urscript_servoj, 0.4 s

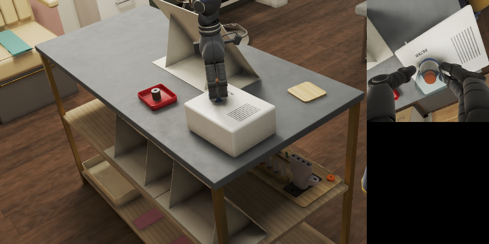R joints 123 7 -111 107 -64 27 50, 643 134 136, 0 0 -100, -76 65 0, 56, tips 0 -40 176, 15 39 178, -15 39 178. Torso joints 589. Base. Camera -237 979 844, 65 -52 -55, -69 -72 -14
servoj([2.1545, 0.1246, -1.9378, 1.8673, -1.1256, 0.4694, 0.8753])
rq_move(161)
set_thumb([0.000, -0.040, 0.176])
set_index([0.015, 0.039, 0.178])
set_middle([-0.015, 0.039, 0.178])
set_torso([0.589])
set_base([0.000, 0.000, 0.0000])

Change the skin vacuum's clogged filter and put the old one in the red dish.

servoj([2.2053, 0.1016, -1.9993, 1.8739, -1.0467, 0.4955, 0.1098])
set_thumb([0.000, -0.039, 0.176])
set_base([0.000, 0.000, 0.0003])
